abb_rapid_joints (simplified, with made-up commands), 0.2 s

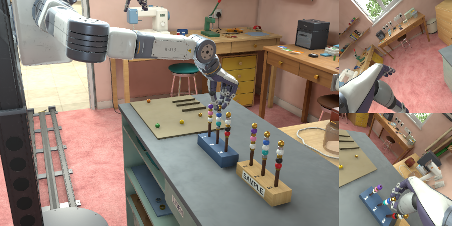R joints 62 86 -72 97 91 -44 -8, 519 -474 176, 0 0 -100, 96 29 0, 7, tips 14 36 125, 24 57 125, 7 59 125, -10 43 56, -22 42 51. L joints 79 74 -51 117 69 -96 52, 500 375 385, 0 0 -100, -96 -29 0, 96, tips 15 12 123, 21 -106 124, 4 -106 125, -13 -107 122, -28 -104 102. Torso joints 760. Base. Camera -22 -1452 591, 33 87 -37, 93 -36 0
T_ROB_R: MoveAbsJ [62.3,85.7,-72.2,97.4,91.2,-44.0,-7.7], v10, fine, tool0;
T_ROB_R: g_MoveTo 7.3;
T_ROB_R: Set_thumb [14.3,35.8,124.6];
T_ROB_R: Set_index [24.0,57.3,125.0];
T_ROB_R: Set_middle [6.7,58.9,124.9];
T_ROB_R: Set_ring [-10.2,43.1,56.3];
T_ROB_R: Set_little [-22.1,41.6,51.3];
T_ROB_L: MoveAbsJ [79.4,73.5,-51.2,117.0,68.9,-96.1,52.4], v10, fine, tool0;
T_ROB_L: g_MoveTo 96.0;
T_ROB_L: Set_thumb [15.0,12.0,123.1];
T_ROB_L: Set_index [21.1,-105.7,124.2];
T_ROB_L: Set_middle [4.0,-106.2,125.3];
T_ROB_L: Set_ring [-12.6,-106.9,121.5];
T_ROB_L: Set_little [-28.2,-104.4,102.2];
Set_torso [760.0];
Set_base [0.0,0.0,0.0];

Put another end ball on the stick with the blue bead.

T_ROB_R: MoveAbsJ [61.8,86.2,-72.3,104.5,68.1,-46.7,30.1], v150, fine, tool0;
T_ROB_R: g_MoveTo 0.0;
T_ROB_R: Set_thumb [16.2,48.6,120.7];
T_ROB_R: Set_index [21.9,51.6,123.2];
T_ROB_R: Set_middle [6.3,52.1,122.1];
T_ROB_R: Set_ring [-10.4,43.4,56.4];
T_ROB_R: Set_little [-21.8,41.7,51.3];
Set_base [0.0,0.1,0.0];
